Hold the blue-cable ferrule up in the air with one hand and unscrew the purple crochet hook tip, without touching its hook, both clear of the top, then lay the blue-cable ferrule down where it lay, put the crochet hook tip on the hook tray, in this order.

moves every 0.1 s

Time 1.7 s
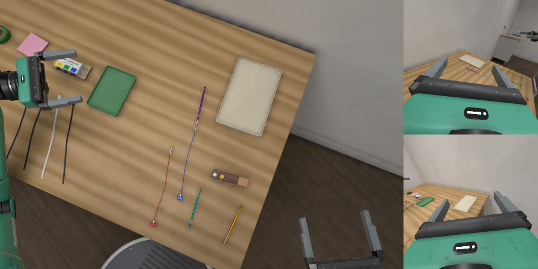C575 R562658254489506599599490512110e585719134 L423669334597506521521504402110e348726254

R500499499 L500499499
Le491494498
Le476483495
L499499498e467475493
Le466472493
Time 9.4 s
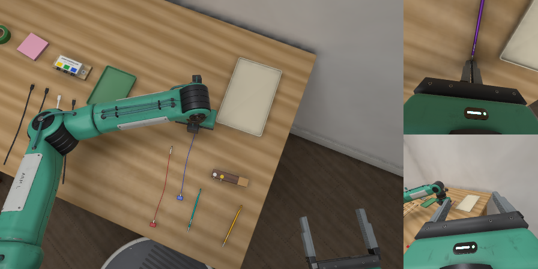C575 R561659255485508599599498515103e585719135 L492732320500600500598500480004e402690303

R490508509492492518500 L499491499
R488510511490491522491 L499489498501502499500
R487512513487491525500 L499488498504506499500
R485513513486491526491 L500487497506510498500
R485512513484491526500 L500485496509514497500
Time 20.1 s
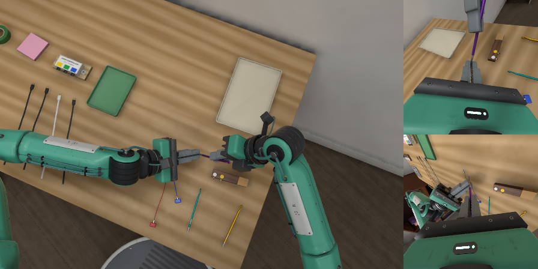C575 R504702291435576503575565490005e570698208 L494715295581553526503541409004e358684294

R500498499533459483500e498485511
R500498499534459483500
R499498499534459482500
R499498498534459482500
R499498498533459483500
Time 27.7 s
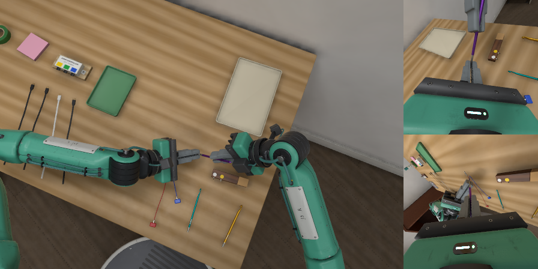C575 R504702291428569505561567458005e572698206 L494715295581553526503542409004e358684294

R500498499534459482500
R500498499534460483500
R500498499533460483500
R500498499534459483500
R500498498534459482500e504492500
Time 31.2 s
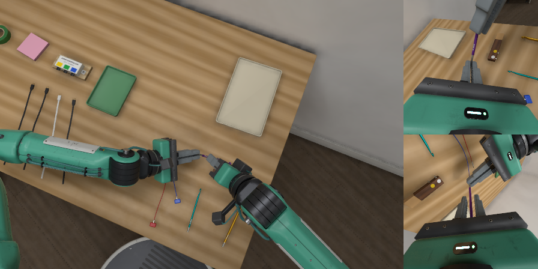C575 R504701290456570557435432534018e589686193 L494715295581553526502542409004e358684294

R499498500466542518500
R499499500467541518500
R500499500467542518500
R500499499467541517500
R500498500467541517500
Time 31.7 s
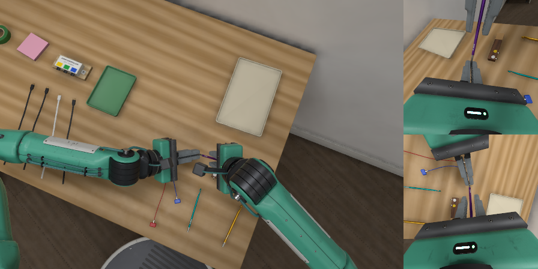C575 R503701290466587535507465593018e581684205 L494715295581553526502542409004e358684294

R500499500467541518500
R501499499467541518500
R501499499467541518500
R501499500468541517500
R501500500468541517500
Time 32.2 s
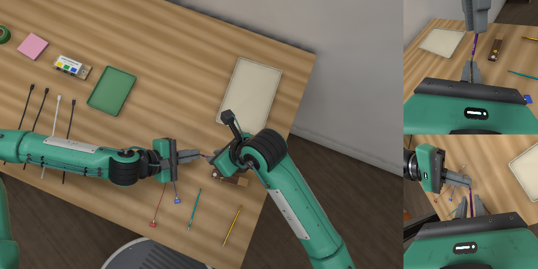C575 R503701291453588510571531563018e575685211 L494715295581553526502542409004e358684294

R501500499467541518500
R501500498467541518500
R501500498467541517500
R501500498467541517500e500521488
R501500499467541518500
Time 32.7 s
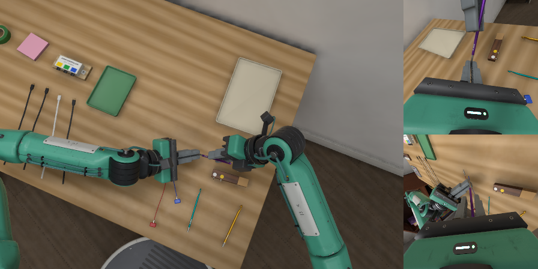C575 R504701291431572504568567472018e575694207 L494715295581553526502542409004e358684294

R500500498468540518500
R501500498468540518500
R501500498467541518500
R500500498467541518500
R499500497467541518500
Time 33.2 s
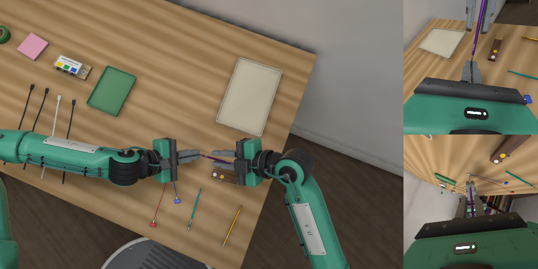C575 R504702291419554524500540408018e579703195 L494715295581553526502542409004e358684294

R500499497467540518500
R500499497467540518500
R500499498472535515500e504506487
R499499498479526511500
R499499499487516507482
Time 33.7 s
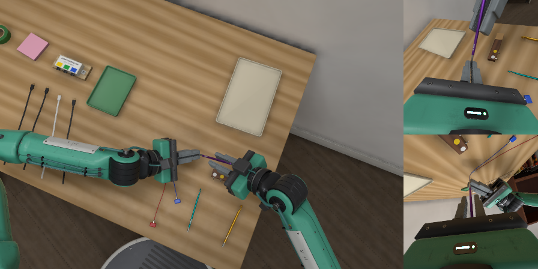C575 R504702290428551547438483423018e583706186 L494715295581553526502542409004e358684294

hold
R500499499499502501500
R500499498500500501500
R500499498502497499500
R500499499507491496500
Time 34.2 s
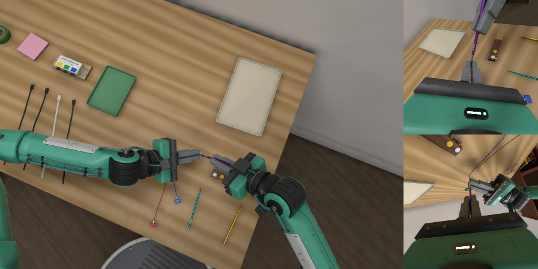C575 R504702290429551549434478428005e583706185 L494715295581553526502542409004e358684294

R500499500515481492500e494503506
R500500500524471487500
R500499500530464484500
R501499500532460483500
R500499500534459482500
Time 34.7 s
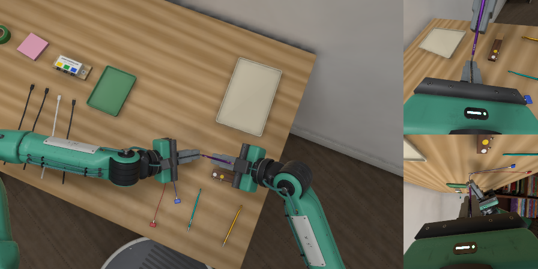C575 R504702290419552529483526405005e579705192 L494715295581553527503542409004e358684294

R500499500534460482500
R500498500534460482500
R500498500534459482500e489484526
R500498500534459482500
R500498500534459482500
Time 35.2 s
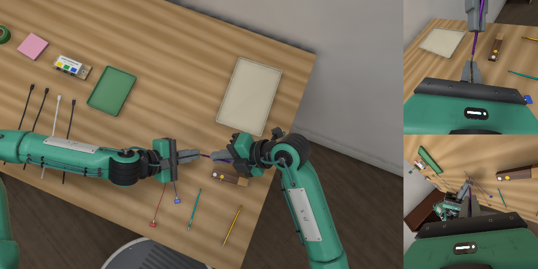C575 R504702291426567506557567453005e574697205 L494715295581553527503542409004e358684294

R500498499534460482500
R500498499534460483500
R500498499534459483500
R500498499533459483500
R499498498533459482500
